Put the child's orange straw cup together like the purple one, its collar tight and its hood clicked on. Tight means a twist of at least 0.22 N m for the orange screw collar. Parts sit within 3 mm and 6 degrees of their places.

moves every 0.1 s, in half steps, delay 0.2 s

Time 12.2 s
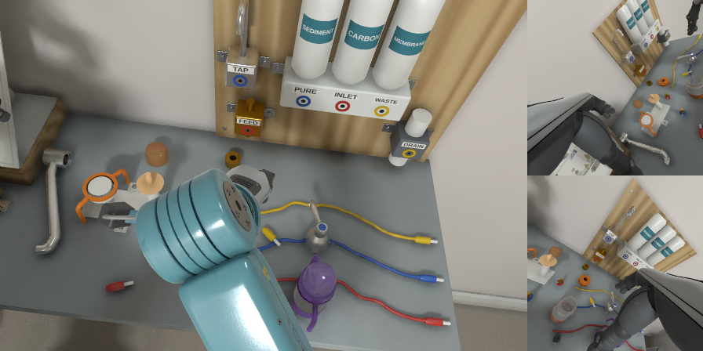C555 R501619311500600500541500591096t515488623i521606624m504606625e523608234 L417606328500600500459500409096t515512623i521394624m504394625e341573334

hold
B502496500
B505486500
B510473499
B516461499
B520453499
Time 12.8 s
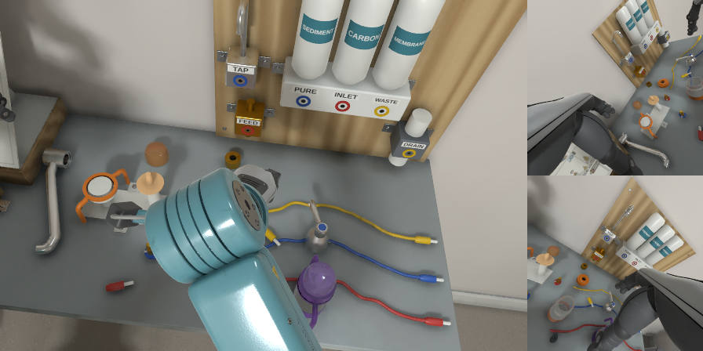C555 R507619310500600500541500591096t515488623i521606624m504606625e530608234 L423605328500600500459500409096t515512623i521394624m504394625e347573333

B521448499
B521446499
B521448499
B519453498
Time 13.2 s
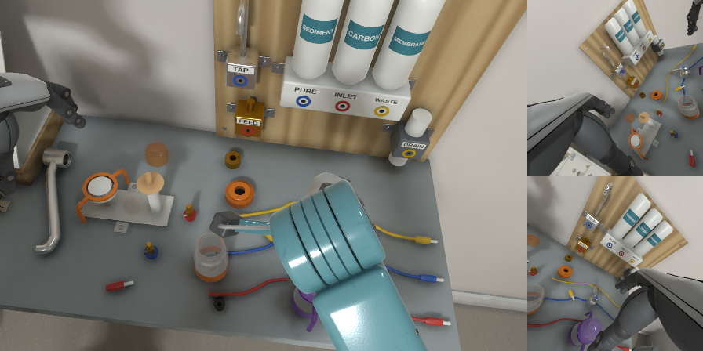C555 R532619309500600500541500591096t515488623i521606624m504606625e554608232 L448606327500600500459500409096t515512623i521394624m504394625e372573333

B515462499
B510474500
B505488500
hold
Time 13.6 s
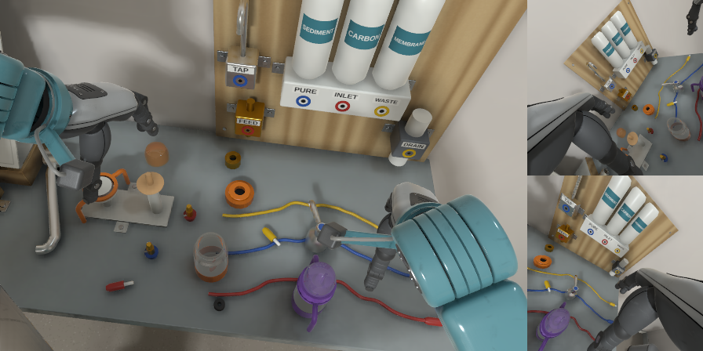C555 R552619308500600500542500591096t515488623i521606624m504606625e572608231 L468606326500600500458500409096t515512623i521394624m504394625e391573332

hold
hold
hold
hold
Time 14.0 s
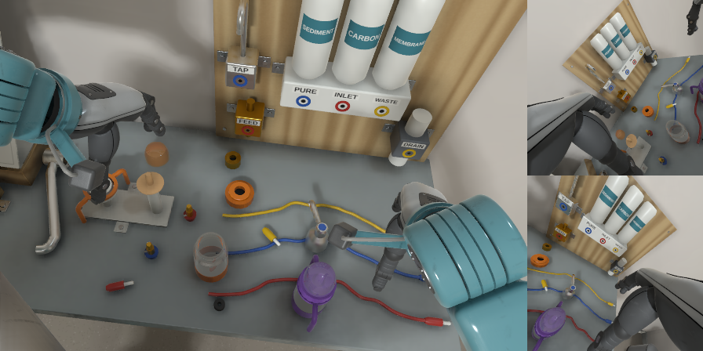C555 R551619308500600500542500591096t515488623i521606624m504606625e573608231 L467606326500600500458500409096t515512623i521394624m504394625e391573332

hold
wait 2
R500502500 L500502500
Re499494496 Le497494501
Re499490491 Le497488501
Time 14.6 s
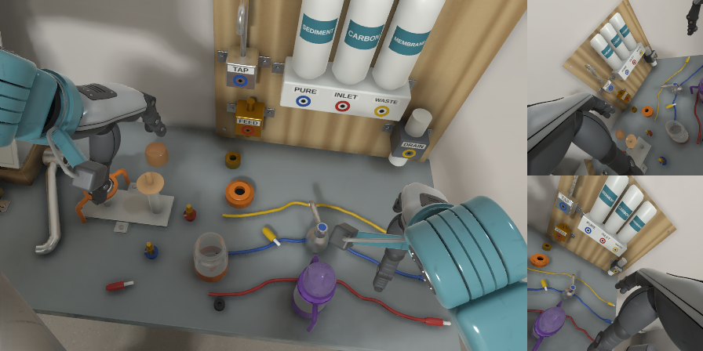C555 R552619308500600500542500591096t515488623i521606624m504606625e573608231 L468606326500600500458500409096t515512623i521394624m504394625e391573332

R500500500e499486489 L500500500e496486499
Re497486489 Le496486499
R501502503e498482487 Le496482501
Re499480485 Le496478501
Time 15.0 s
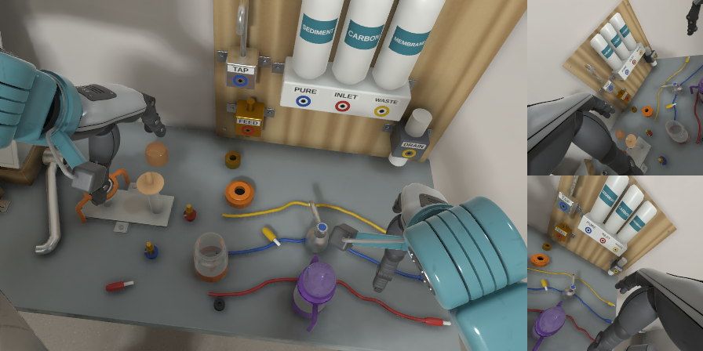C555 R552619308500600500542500591096t515488623i521606624m504606625e573605229 L468606326500600500458500409096t515512623i521394624m504394625e391570332

Re497478484 Le496476501
Re497476484 Le496476501
Re498472482 Le496474499
Re497472484 L500502500e496474499
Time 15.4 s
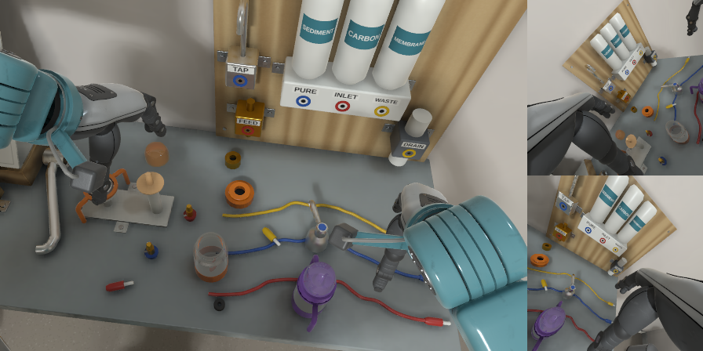C555 R552619308500600500542500591096t515488623i521606624m504606625e572600226 L468606326500600500458500409096t515512623i521394624m504394625e390565332

Re497474484 Le498474499
Re496472486 Le498474499
R500502500e496472486 Le500474500
Re496470486 Le500474500
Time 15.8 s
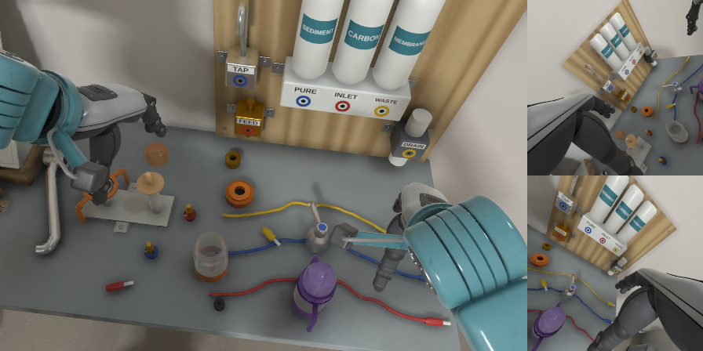C555 R552619308500600500542500591096t515488623i521606624m504606625e571594223 L468606326500600500458500409096t515512623i521394624m504394625e389559331

Re496470488 Le500474500
R500500500e497472489 Le500474500
Re497470491 Le502474501
Re497468491 Le502472501
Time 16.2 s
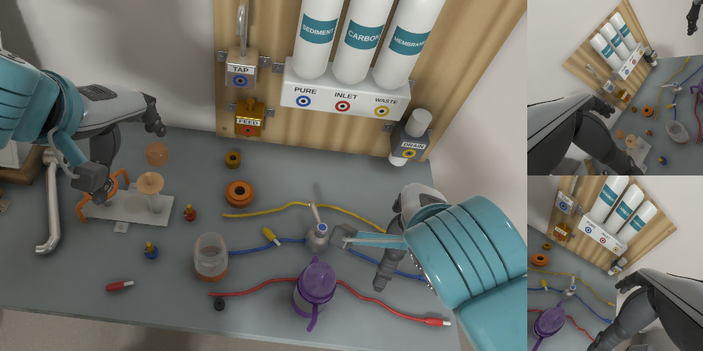C555 R552619308500600500542500591096t515488623i521606624m504606625e571588220 L468606326500600500458500409096t515512623i521394624m504394625e389554331

Re497466491 Le503472499
R500500500e496470492 L500500500e503474499
Re496472492 Le504476501
R500498500e497472495 L500498500e504478501
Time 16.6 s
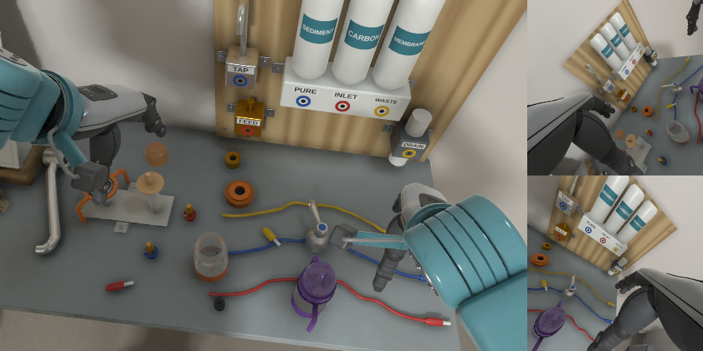C555 R552619308500600500542500591096t515488623i521606624m504606625e570581219 L468606326500600500458500409096t515512623i521394624m504394625e390548331

Re497476495 Le502482501
Re499484497 Le502486501
hold
R500498500e499490497 L500498500e500492500
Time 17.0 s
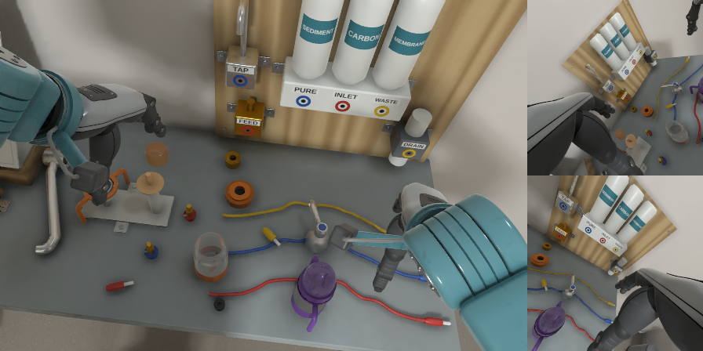C555 R552619308500600500542500591096t515488623i521606624m504606625e569577218 L468606326500600500458500409096t515512623i521394624m504394625e391544332

hold
hold
hold
hold
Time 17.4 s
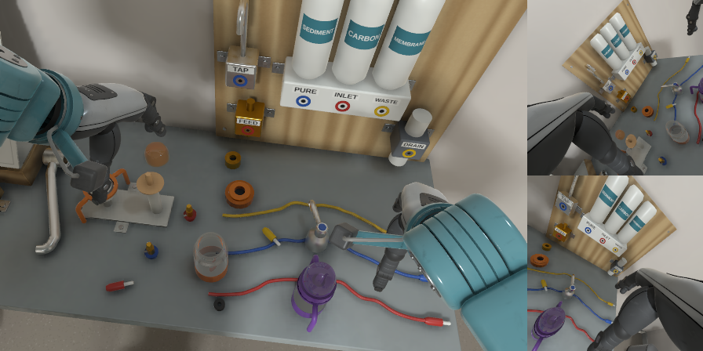C555 R552619308500600500542500591096t515488623i521606624m504606625e569575217 L468606326500600500458500409096t515512623i521394624m504394625e391543332

R497502503500482500500t500501500i500499500m500499500 L494506504500484500500t500499500i500501500m500501500
R490510509500460500500t500506501i500494501m500493500 L487520513500468500500t500494501i500506501m500507500
R476532521500436500500t500509501i500489501m500488500 L471550528500458500500t500489501i500511501m500512500
R458552537500420500500t500508501i500493501m500488500 L458576545500452500500t500492501i500512501m500512500
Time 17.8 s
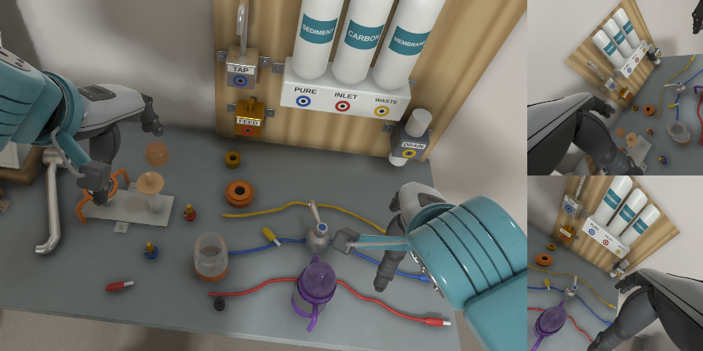C555 R551620309500600500529500596096t515490624i521603625m504604625e569576217 L466608327500600500469500405096t515510624i521397625m504396625e393543331

R444568549500414500500t500506500i500495500m500495500 L446590554500454500500t500494500i500505500m500505500e497542520
R440572554502414501500t500502500i500499500m500501500 L444594555500458500500t500495500i500504500m500504500e491544520
R446566547502416501500t500516501i500489501m500495500 L444594553500460500500t500485501i500508501m500505500e491552520
R458552537503420499500t500502500i500499500m500498500 L447594552502462501500t500498500i500501500m500502500e491556520
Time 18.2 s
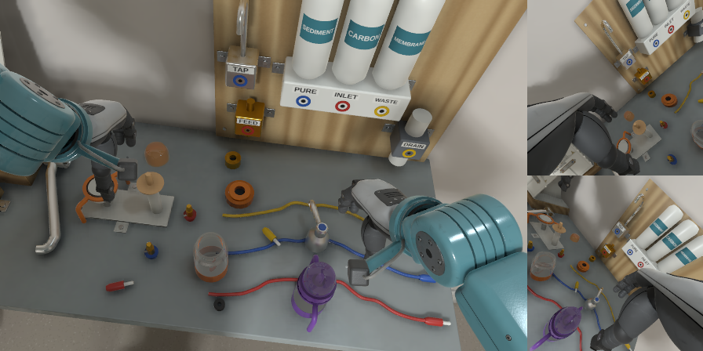C555 R540633318500600499470501595080t515499624i521594626m504594625e569581227 L456625337500600500501500400078t515500624i521408626m504407625e392552336

R475530523503438499500t500514500i500492500m500495500 L446594554502460501500t500485500i500509500m500505500e492560518
R489514509502458501500t500495499i500503499m500501500e492510525 L444596553500458500500t500505499i500497499m500499500e490560516
R497504501500478500500e496506513 L447588550500454500500m500499500
L456576544500452500500
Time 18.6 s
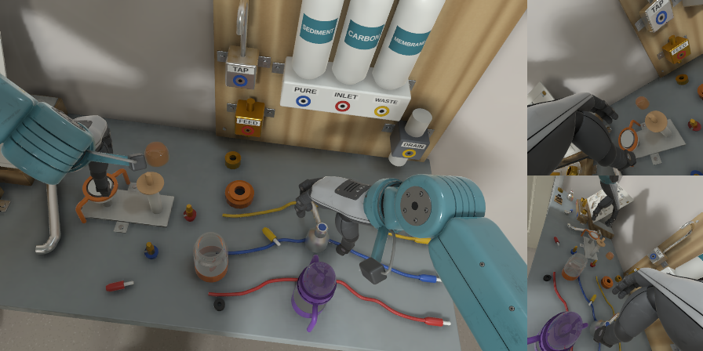C555 R534641323500600500431499572065t515509625i521588626m504591625e566585238 L445646349500600500531500405061t515489625i521415626m504411625e390564340

L471548528502460501500
L487524513502472501500t500501500
L497506503500484500500
hold
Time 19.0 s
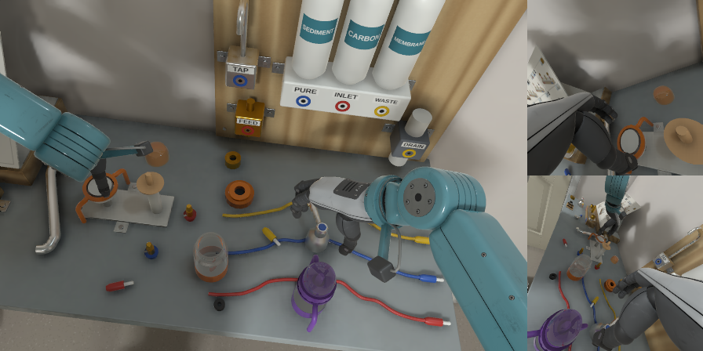C555 R534641323500600500428500570075t515502624i521592625m504592625e565586239 L438657355500600500557500418073t515497624i521409625m504409625e391573341

hold
hold
L499520496
L498538493
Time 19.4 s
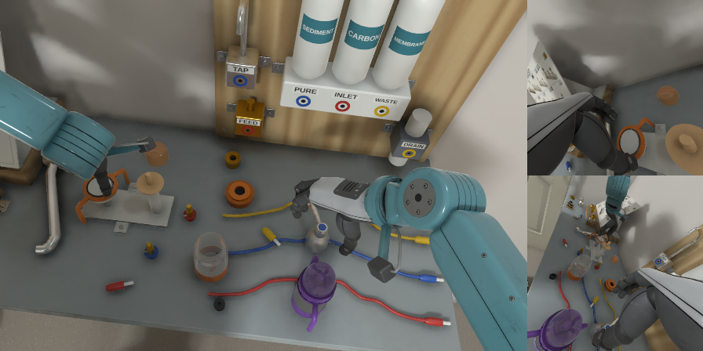C555 R534641323500600500428500570075t515502624i521592625m504592625e565586239 L438657355500600500559500419073t515497624i521409625m504409625e391573341

L498544493e499544502
L499534497t500496500i500504500m500503500e497540501
L500520500t500491500i500509500m500508500
Lt500487500i500513500m500512500
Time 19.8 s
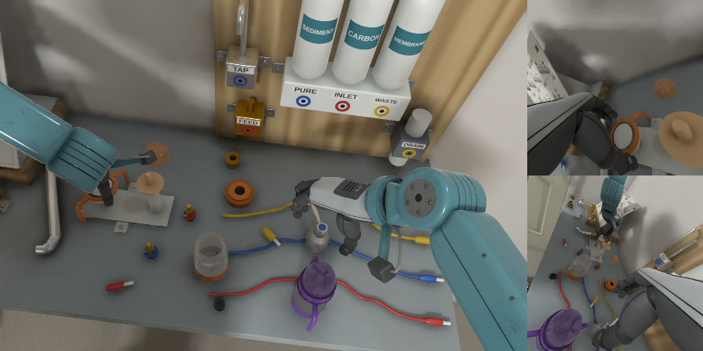C555 R534641323500600500428500570075t515502624i521592625m504592625e566586239 L438665354500600500559500419071t515497624i521410625m504410625e391580341

L500500500t500488500i500512500m500512500
Lt500497500i500502500m500499500
Lt501489499i500505499m500499499
Lt501481498i499510499m500502499
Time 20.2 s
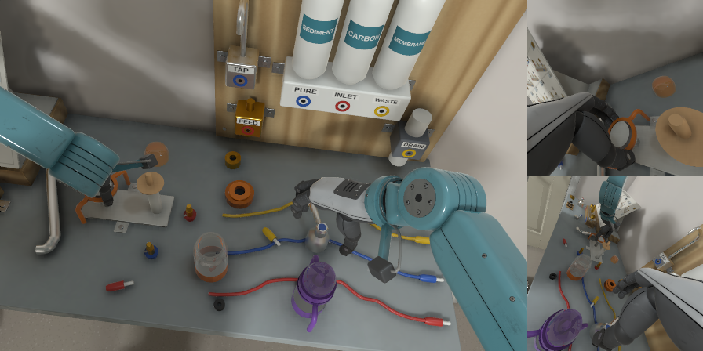C555 R534641323500600500428500570075t515502624i521592625m504592625e566586239 L438666354500600500559500419057t515491624i521419625m504419626e391581341

Lt501480498i499512499m500505499
L500496500t501479498i499516499m500508499
L500474500t501480497
L502444501500502500500
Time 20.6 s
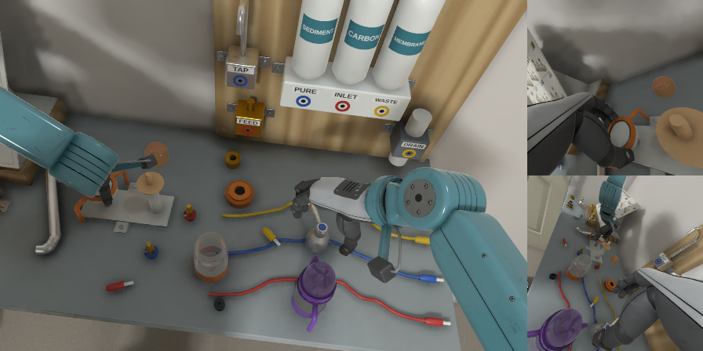C555 R534641323500600500428500570075t515502624i521592625m504592625e566586239 L438666354500600500559500419055t515488624i521417625m504418625e391581341

L505410497500510500500
L513386492500520500500e477424494
L532382481500532500500
L554394470500540500500
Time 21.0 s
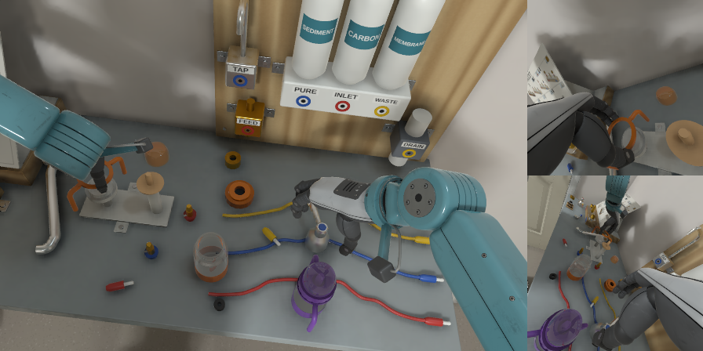C555 R534641323500600500428500570075t515502624i521592625m504592625e565585239 L439649354500600500552500415055t515488624i521418626m504419625e387570341

L579418455499542502500
L596440446499544502500e565462484
L607466439500544500500e578476482
L608488435500542500500e582492481
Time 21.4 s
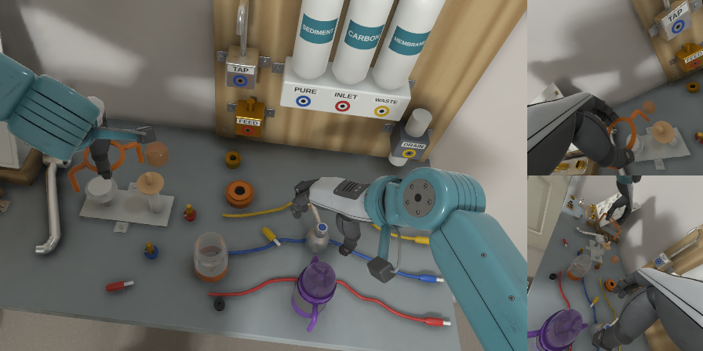C555 R534641323500600500428500570075t515502624i521592625m504592625e565585239 L454630345500600500525500403055t515488624i521418626m504419625e394559338

L608510437501542498500e585510480
L604528440501542498500e584520477
L599552445498546499500e574534481
L589572450498548499500e563544481
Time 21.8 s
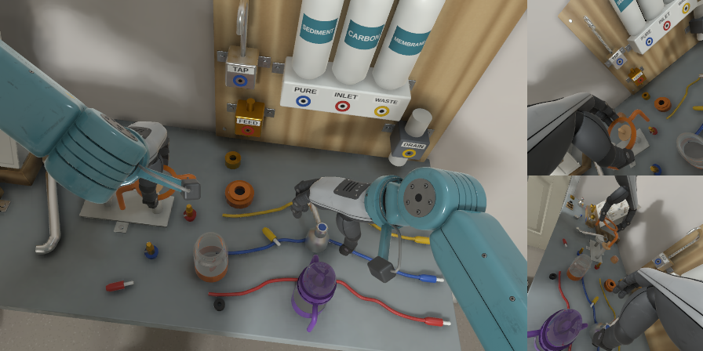C555 R534641323500600500428500570075t515502624i521592625m504592625e566586239 L477631331499600501494501400055t515488624i521418626m504419625e412560333

L560588465499544497500
L532592481501534498500
L511578493501520498500
L503556499
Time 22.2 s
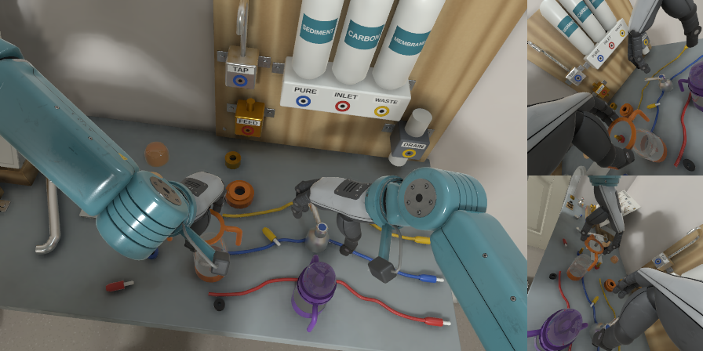C555 R534641323500600500428500570075t515502624i521592625m504592625e565585239 L490648323499600500464500407055t515488624i521418626m504419625e422571331

L499528502
L497510501
hold
hold
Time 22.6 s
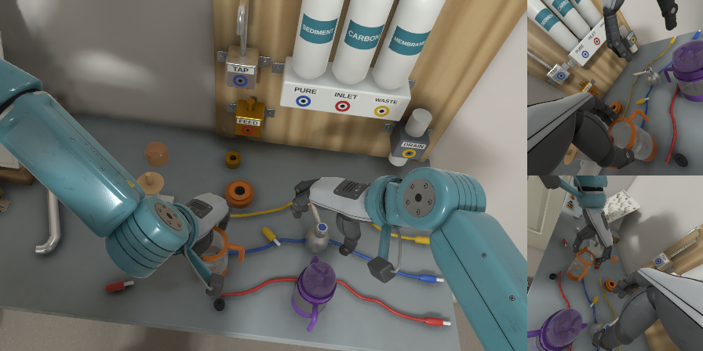C555 R534641323500600500428500570075t515502624i521592625m504592625e565585239 L491655323500600500460500408055t515488624i521418626m504419625e422576331

hold
L502502501
L501508503
L501510503
L502508501
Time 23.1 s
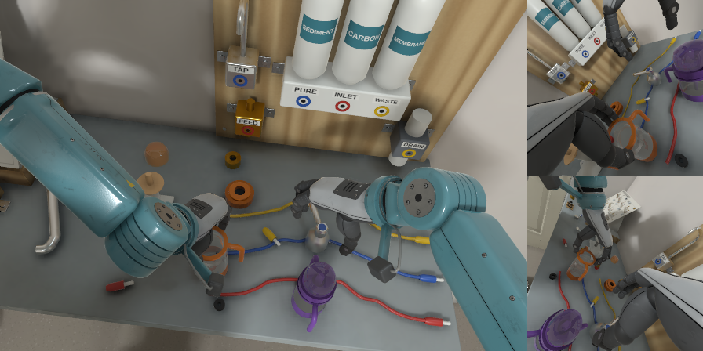C555 R534641323500600500428500570075t515502624i521592625m504592625e565585239 L491656323500600500461500408055t515488624i521418626m504419625e422576331

L502506501e505496497
L500506500
L500504500
L500504500
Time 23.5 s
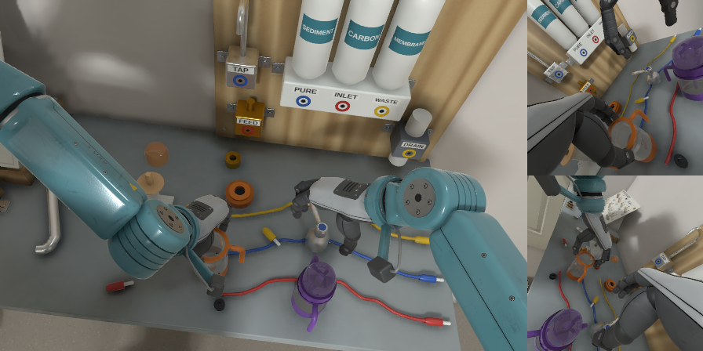C555 R534641323500600500428500570075t515502624i521592625m504592625e565586239 L491658324500600500460500408055t515488624i521418626m504419625e423576331

L500504500
hold
R500500500
hold
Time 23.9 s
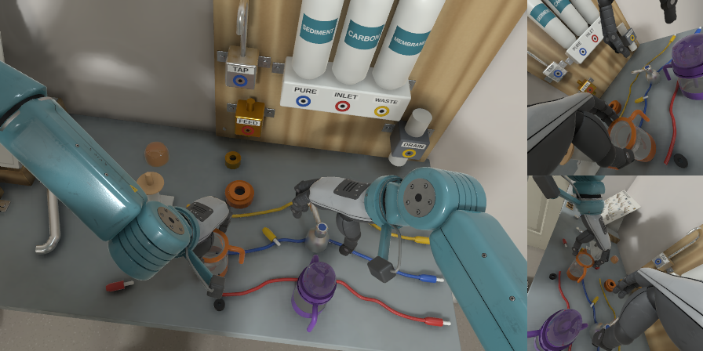C555 R534641323500600500428500570075t515502624i521592625m504592625e565586239 L491658324500600500460500408055t515488624i521418626m504419625e423577331

hold
L500512500t501487499i499509499m501504500e494522504
L500522500t500498500i500502500m500501500e492540506
L499518502t500501500i500499500m500499500
L500506500t500501500i500499500m500499500
Lt500501500i500498500m500498500
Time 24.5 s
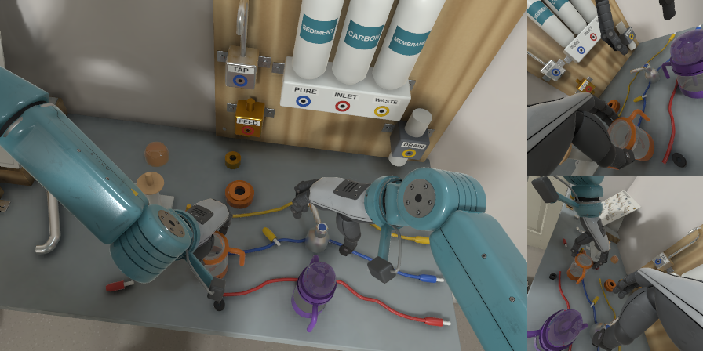C555 R534641323500600500428500570075t515502624i521592625m504592625e566586239 L491661324500600500460500408057t515490624i521418626m504418625e422582331

L500496500t500502500i500497500m500497500
L500474500t500507500i500493500m500493500
L497448501500502500500t500497500i500502500m500503500
L489432509500514500500t500489500i500510500m500511500
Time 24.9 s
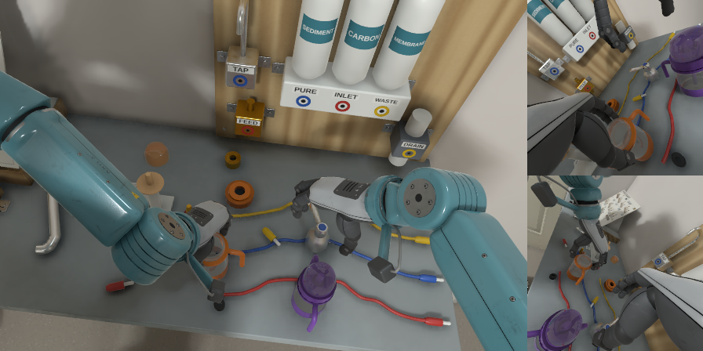C555 R534641323500600500428500570075t515502624i521592625m504592625e566586239 L491661324500600500460500408062t515492624i521414626m504415625e422581331

L478426522500526500500
L452432549500534500500t500489500i500510500m500512500e404442533
L428444571498540499500t500490500i500512500m500511500e373446533
L413462585498540499500t500491500i500506500m500506500e356460526
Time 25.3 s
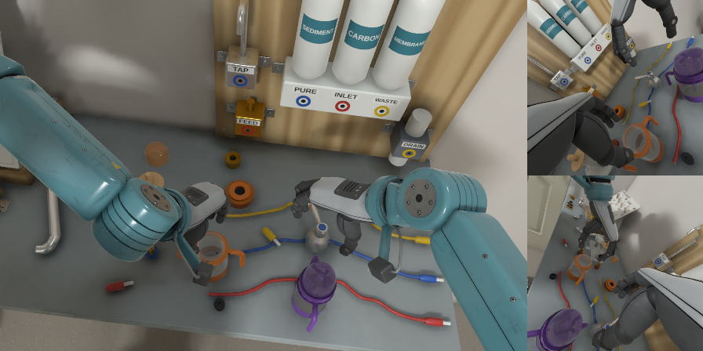C555 R534641323500600500428500570075t515502624i521592625m504592625e566586239 L488646327500600501449501414046t515484625i521422626m504424626e410570336

L412478586500540500500t500497500i500506500m500504500
L420500581499540502500t500496500
L433520566499540502500t501494499i500507499m500504499
L458532543500532500500t500498500i500501500m500501500
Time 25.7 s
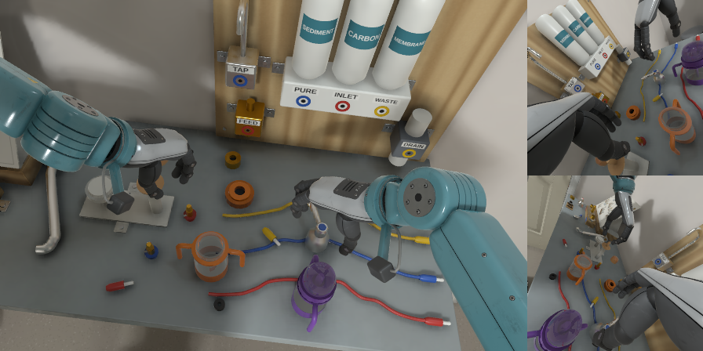C555 R534641323500600500428500570075t515502624i521592625m504592625e565585239 L470639344501600500426501432028t515475625i521432626m504432626e381565340

L481536519500522500500
L494524504t500501500i500498500
L500510500
L500502500502500501500
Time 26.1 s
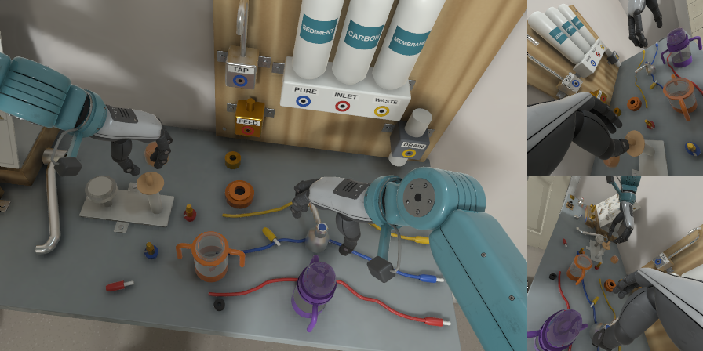C555 R534641323500600500428500570075t515502624i521592625m504592625e565585239 L462646352500600499414500449023t515472625i521434626m504434626e374569340

hold
hold
L502516501
L503534499
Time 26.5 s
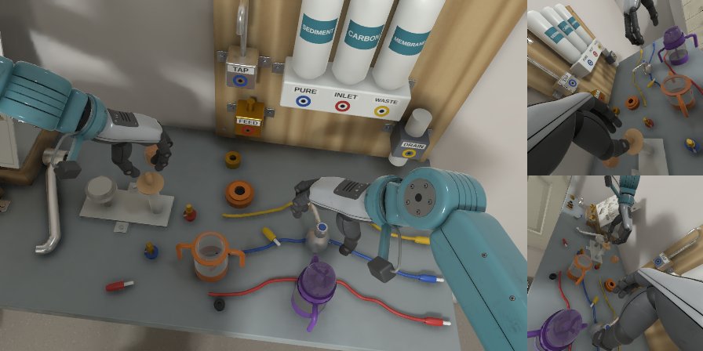C555 R534641323500600500428500570075t515502624i521592625m504592625e565585239 L462646352500600500414500449024t515472624i521434625m504434626e374569340

L501538498e505520504
L500530500t500497500i500503500m500504500e508514503
L500516500t500495500i500505500m500506500
Li500505500m500506500
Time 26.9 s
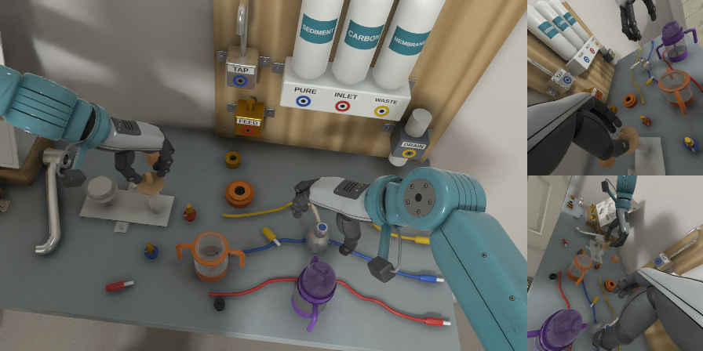C555 R534641323500600500428500570075t515502624i521592625m504592625e566586239 L463652352500600500414500449023t515472624i521434625m504434626e376573341

Lt500496500i500506500m500506500
L500500500t500496500i500505500m500506500
Lt500496500i500506500m500506500
Lt500496500i500506500m500506499
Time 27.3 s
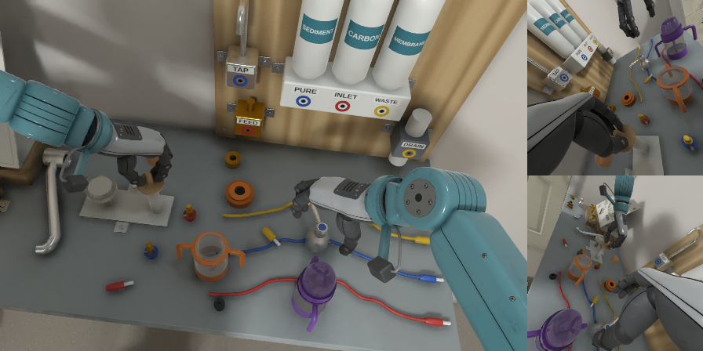C555 R534641323500600500428500570075t515502624i521592625m504592625e566586239 L463654352500600500414500449011t515467624i521440626m504442626e376573341

Lt500501500i500506500m500505499
Lt500496499i500503499m500502499
Lt500490497i499504498m501502499
Lt501485495i499506496m501503498
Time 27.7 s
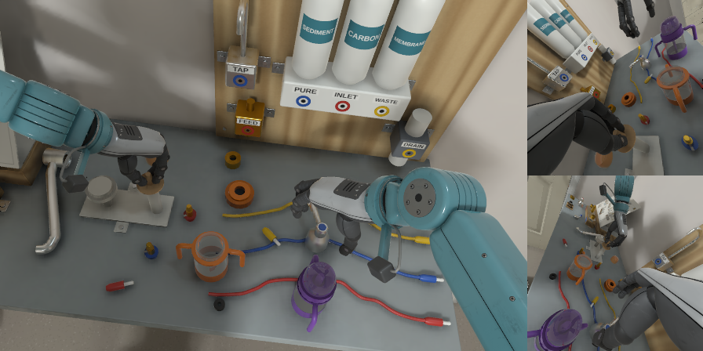C555 R534641323500600500428500570075t515502624i521592625m504592625e566586239 L463654352500600500414500449005t515467625i521446626m504447626e376573341

hold
L500496500t501487496i500509497m500506498
L500474500m500506497
L500446500
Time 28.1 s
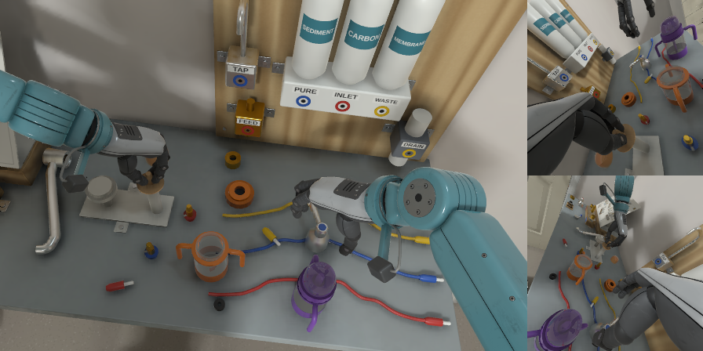C555 R534641323500600500428500570075t515502624i521592625m504592625e566586239 L463654352500600500414500449003t516463624i521445625m504446626e376573341

L500414500
L500394500e484430484
L504398495500502500500e487434483
L512418489500504500500e498454487
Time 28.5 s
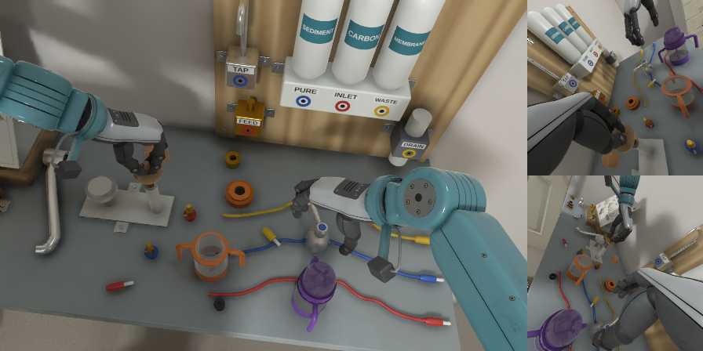C555 R534641323500600500428500570075t515502624i521592625m504592625e566586239 L463640352500600500414500449001t516463624i522446625m504447625e373563339

L532448468497508501500e523468493
L556472445497510501500e551476498
L575494426500512500500e578486501
L585508417500510500500e589494500
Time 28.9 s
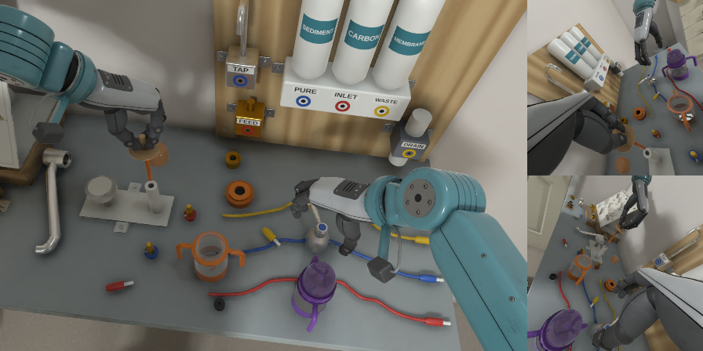C555 R534641323500600500428500570075t515502624i521592625m504592625e566586239 L467625347500600500412500453001t516463624i522446625m504447625e378555337

L585518417500510500500e594504498
L576522424501510498500e589512494
L556520445501510498500e563512494
L535516463500510500500
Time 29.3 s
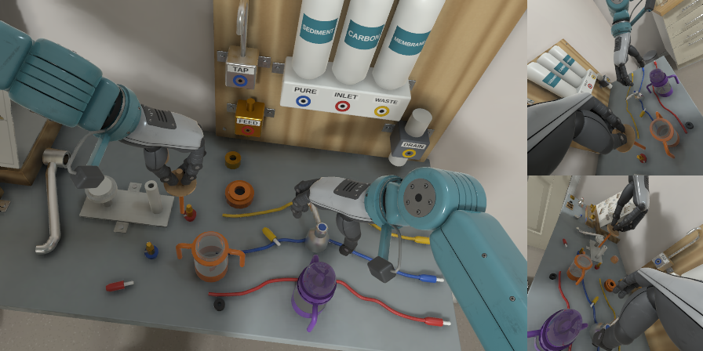C555 R534641323500600500428500570075t515502624i521592625m504592625e566586239 L484627330499600500409500460001t516463624i522446625m504447625e397555336

L516508482
hold
hold
hold
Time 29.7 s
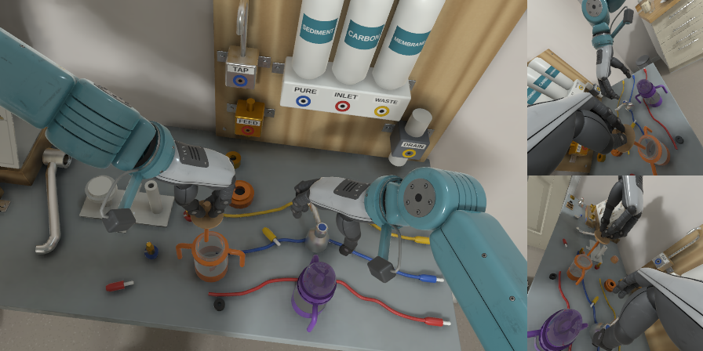C555 R534641323500600500428500570075t515502624i521592625m504592625e565586239 L491630323500600500407500464001t516463624i522446625m504447625e402556335

hold
L500526500
L501554498
L503580499
L502590501e516562510
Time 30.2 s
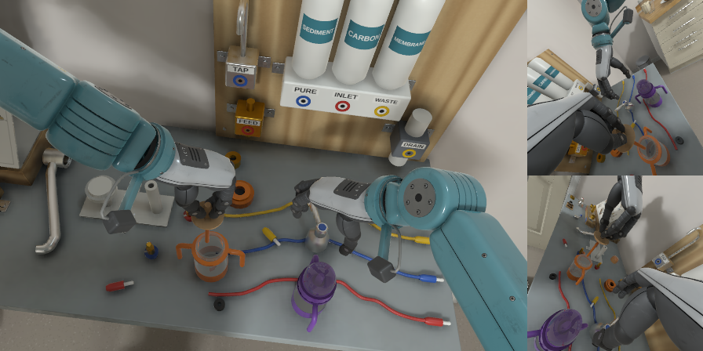C555 R534641323500600500428500570075t515502624i521592625m504592625e566586239 L491633323500600500407500464001t516463624i522446625m504447625e403560336

L500576500e515550505
L498554499t499491497i499506497m501504498e509538503
L499534497t500497499i499502499m500501499e506526502
L500522500t500501500i500499500m500499500e499518502
